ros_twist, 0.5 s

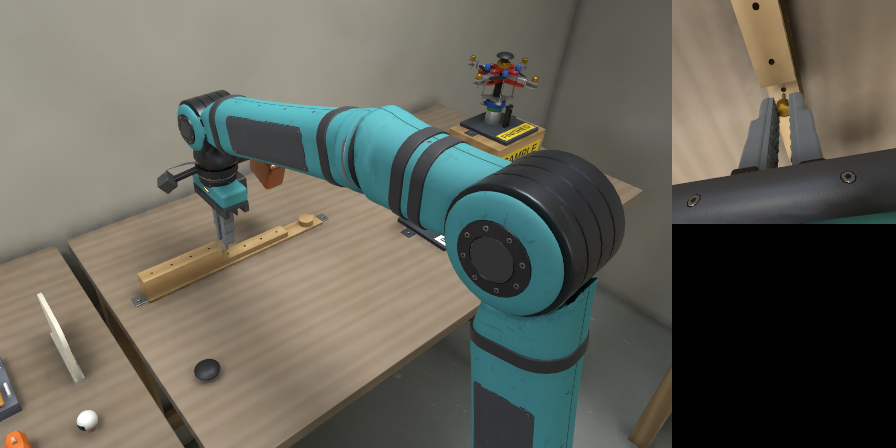R 707 14 911, 0 0 -100, 100 -4 0, 10. Camera 0 378 1499, 60 -54 -59, -66 -76 2

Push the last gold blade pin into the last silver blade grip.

twist: {linear: {x: -0.024, y: -0.072, z: 0.159}, angular: {x: 0.00, y: 0.00, z: -0.09}}
gripper: {position: 0.000}
